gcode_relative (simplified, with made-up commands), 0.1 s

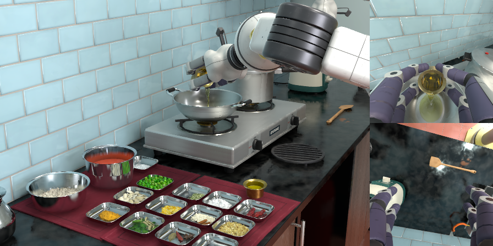R 517 -868 239, 0 0 -100, 0 100 0, 202, tips 29 -117 235, 29 116 235, -29 116 235, -29 -116 235. L 872 -169 258, 67 -60 -44, -67 -75 0, 18, tips 30 24 234, 29 -20 233, -29 -21 234, -29 26 234. Camera 390 1494 655, 29 -90 -31, -95 -31 -1

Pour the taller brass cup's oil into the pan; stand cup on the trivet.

T1 G91 G1 X-0.2 Y-0.2 Z0.0
T2 G91 G1 X-0.1 Y-0.3 Z0.0 A0.0 B0.0 C0.0 S3.2
